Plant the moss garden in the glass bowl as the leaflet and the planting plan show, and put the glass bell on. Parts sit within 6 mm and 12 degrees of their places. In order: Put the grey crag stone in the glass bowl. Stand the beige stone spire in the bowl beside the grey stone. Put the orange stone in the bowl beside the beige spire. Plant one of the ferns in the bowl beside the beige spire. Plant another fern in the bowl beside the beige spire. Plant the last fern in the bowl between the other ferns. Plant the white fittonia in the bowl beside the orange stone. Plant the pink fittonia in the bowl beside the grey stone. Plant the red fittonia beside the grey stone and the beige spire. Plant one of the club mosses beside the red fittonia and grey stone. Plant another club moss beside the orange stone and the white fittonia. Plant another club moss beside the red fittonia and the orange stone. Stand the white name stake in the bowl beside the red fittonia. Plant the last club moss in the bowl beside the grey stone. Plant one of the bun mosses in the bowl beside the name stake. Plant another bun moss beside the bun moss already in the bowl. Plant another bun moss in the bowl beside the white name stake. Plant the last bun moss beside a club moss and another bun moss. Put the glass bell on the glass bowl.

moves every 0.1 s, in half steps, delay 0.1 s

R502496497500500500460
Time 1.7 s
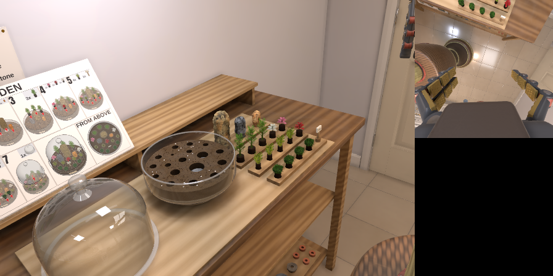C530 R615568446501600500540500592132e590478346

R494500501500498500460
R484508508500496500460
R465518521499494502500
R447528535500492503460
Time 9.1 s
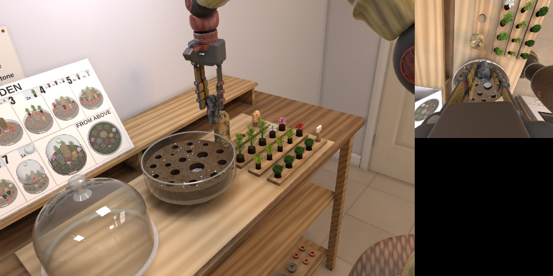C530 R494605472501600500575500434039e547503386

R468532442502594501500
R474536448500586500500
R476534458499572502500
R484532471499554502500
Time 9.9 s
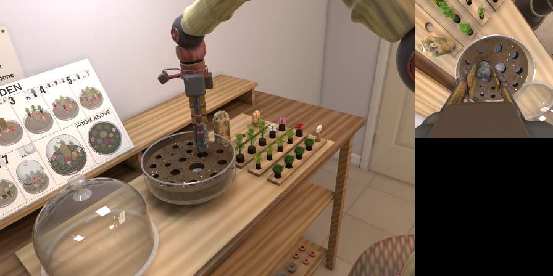C530 R486618459500600500501500400039e543503382

R501496496500502500500
hold
hold
R498506499
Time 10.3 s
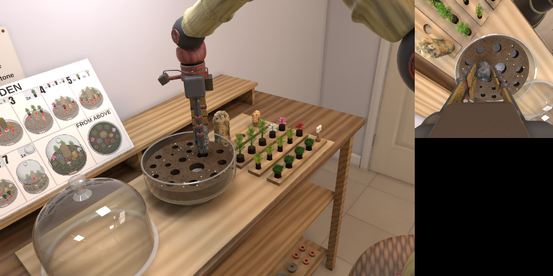C530 R486618459500600500500500400039e543503382

R497516500
R497522500
R498520499
R501516496
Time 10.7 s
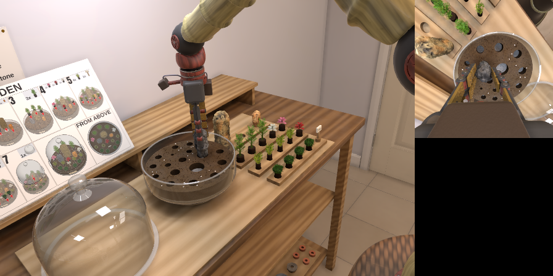C530 R485623460500600500500500400039e541506384

R504512495
R502508497
R501506498500500500510
R501502498500500500506
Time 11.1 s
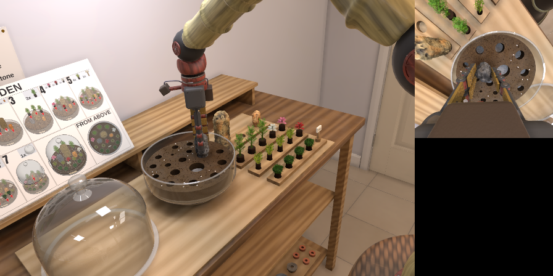C530 R485626460500600500500500400039e541507385

R500500497
hold
hold
R502496497
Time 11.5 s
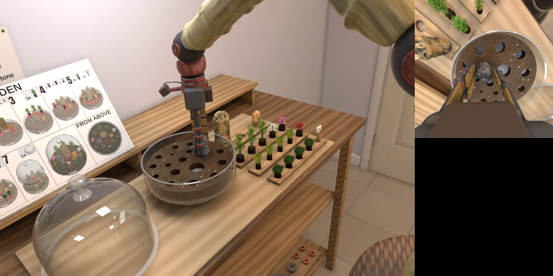C530 R485627460500600500500500400045e540507385

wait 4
R502482497
R502464497
R501438498
R501422498
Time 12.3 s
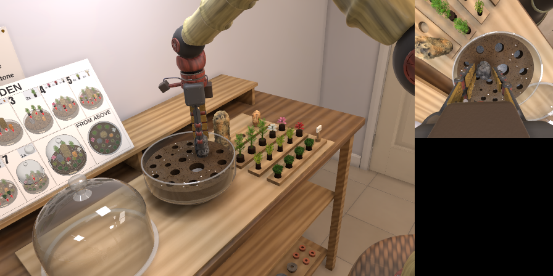C530 R485621460500600500500500400045e542504383

R503422502
R509438512
R520454540
R533470567500500500521
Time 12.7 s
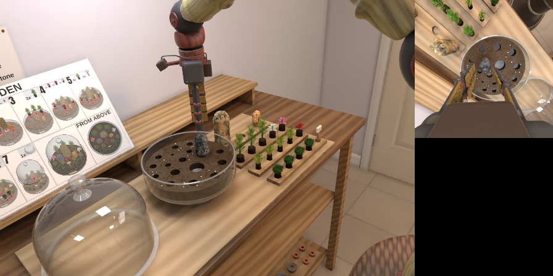C530 R487607464500600500500500400045e544502383

R545490588
R549504598
R548516593
R541520580
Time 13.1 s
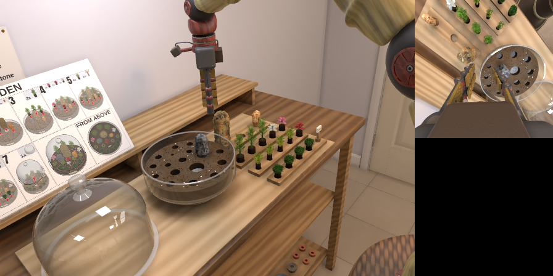C530 R496608484500600499500499400047e546510395

R530520557
R520520537
R513516520
R508512509
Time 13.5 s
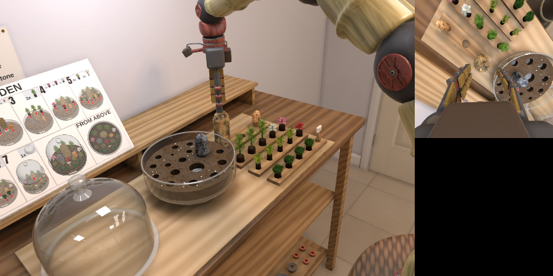C530 R501613493500600500500500400066e547516402

R503506502
hold
hold
hold
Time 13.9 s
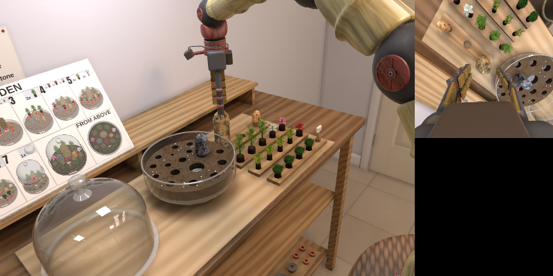C530 R502614494500600500500500400066e547517402

R500506497
R500520497500502500500
R500536497
R501542498
R502540497
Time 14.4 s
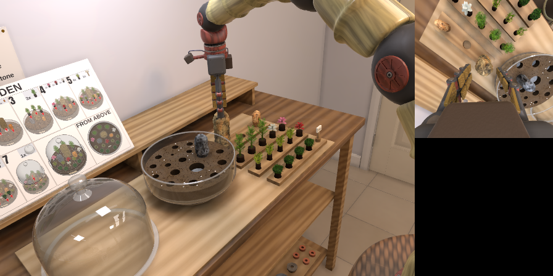C530 R501620494500600500499500400066e546519404

R502532497
R501522496
R501514496502500501476
R501506496
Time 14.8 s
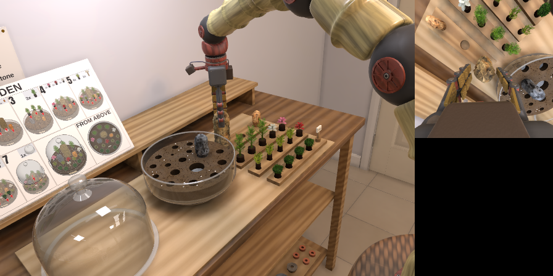C530 R501627494500600500499500400066e545521405

hold
R501496498
hold
hold
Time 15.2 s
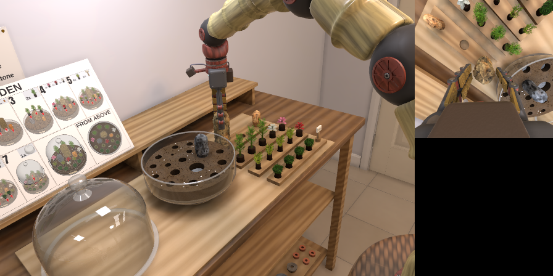C530 R501628494500600500499500400057e545521405

hold
hold
R502494497
R502482497
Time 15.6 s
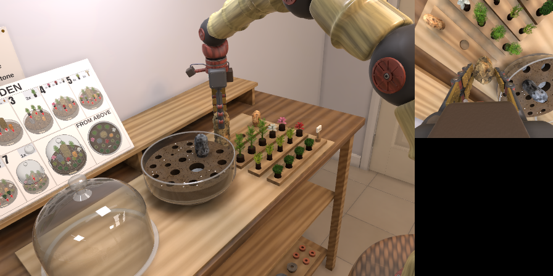C530 R501628494500600500499500400054e545521405

R502464497
R500430497500496500500
R500406493500488500500
R495388484502466501500
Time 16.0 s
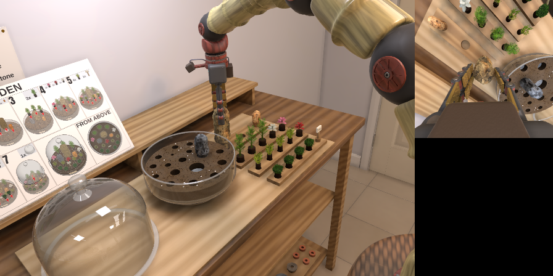C530 R501619494500600500501500400054e546517403

R491386471502442501500
R485394459500424500500
R482412450500414500500
R480428446500408500500
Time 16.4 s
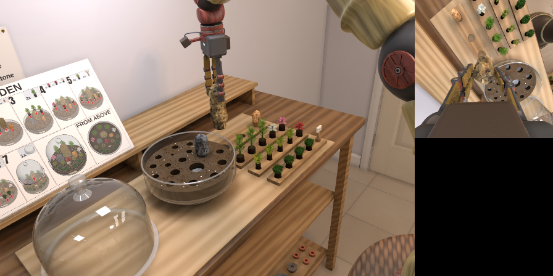C530 R499598488500600500544500410054e548508394

R480438443500406500500
R478448439500404500500
R478456439500402500500
R478464436500402500500
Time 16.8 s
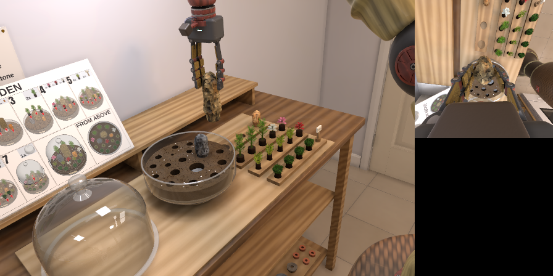C530 R494587476500600501592501460054e548500385

R478470436500402500500
R478480436498402499500
R476486438498402499500
R476496438499402502500
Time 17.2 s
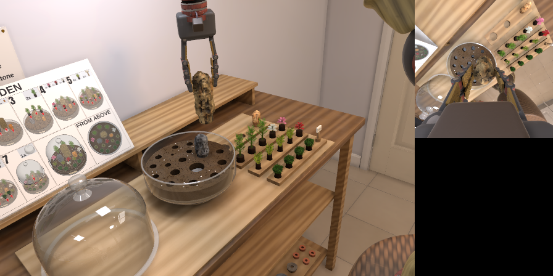C530 R489583463500600501595500531054e548495377

R478502439499402502500
R481516439500402500500
R480530443500404500500
R481546451500414500500
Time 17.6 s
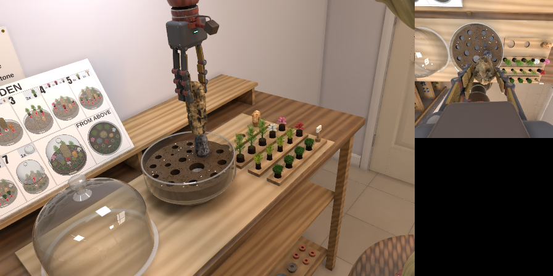C530 R484586451500600501551500586054e548493370

R486554462500428500500
R493550475500450500500
R498540486500470500500
R500528493500484500500
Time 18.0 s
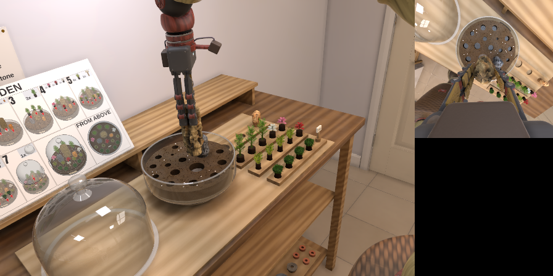C530 R481598445500600500507500600054e547494369

R502518494500490500500
hold
R501496496
hold
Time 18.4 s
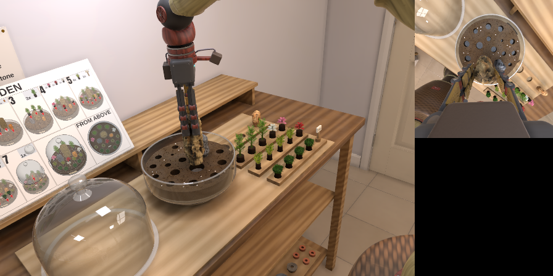C530 R481603444500600500500500600054e546495370

hold
R501506498
R504518498
R504524498
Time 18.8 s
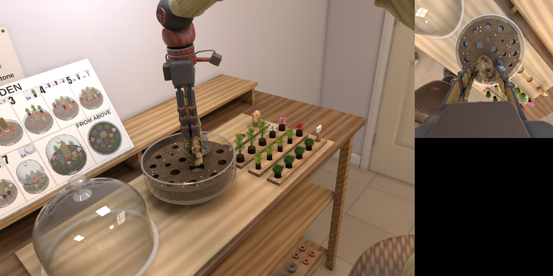C530 R481605444500600500500500600054e545495371

R501520498
R501516496
R501514496
R502510497
